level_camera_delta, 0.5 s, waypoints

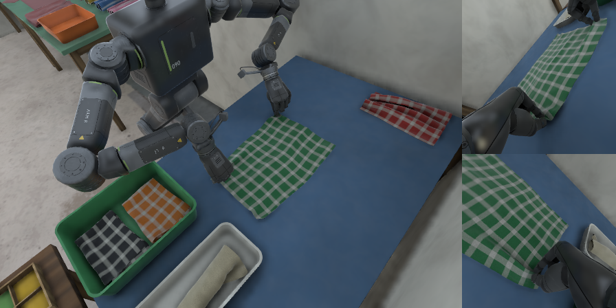R -121 715 473, -24 95 21, 71 32 -63, 0, tips 15 37 125, 17 52 126, 6 44 64, -10 42 57, -22 41 52. L 99 717 746, 9 99 -9, -34 11 93, 0, tips 16 -40 125, 17 -51 126, 6 -45 64, -10 -42 57, -21 -42 52. Base. Camera 740, -9 79 61, 99 12 0

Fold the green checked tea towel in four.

R501501498499500499500t501507498i501493498m500500501r500500501l500500500 L500501500501500501500t500493497i500505498m500500501r500500500l500500500 B500500500
